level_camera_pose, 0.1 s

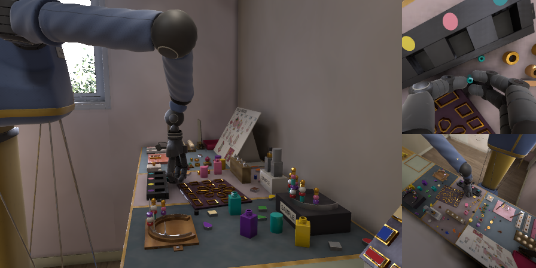R -104 384 1222, 1 100 0, 31 0 95, 3, tips 0 -14 158, 15 14 160, -15 10 159. Camera 393, 0 15 99, 100 1 0
R474596555501600500531500595003t500500500i500500500m500500500

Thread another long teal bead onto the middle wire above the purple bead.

R474591554501600500533500594001t500501500i500498499
